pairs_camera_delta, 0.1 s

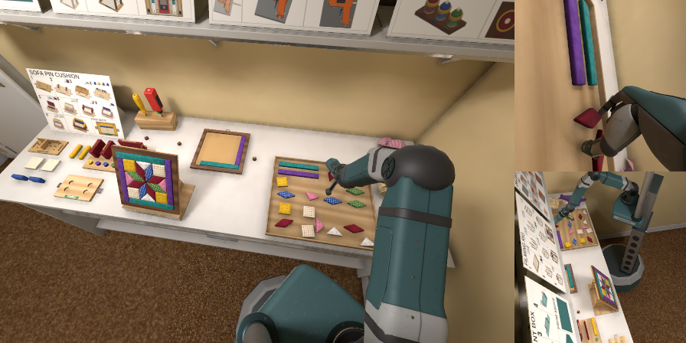R 361 5 942, 47 31 83, -35 -80 50, 38, tips 15 10 124, 15 84 125, 6 43 74. Base. Head 46 58. Camera 821, 0 -53 -85

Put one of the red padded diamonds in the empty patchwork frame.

position x=+1 y=+0 z=+0 rotation rx=+0.0 ry=+0.1 rz=+0.0 grip=-1 thumb thumb_x=+0 thumb_y=+0 thumb_z=+0 index index_x=+0 index_y=+0 index_z=+0 middle middle_x=+0 middle_y=+0 middle_z=+0 | base forward=+0 left=+0 turn_left=+0.0
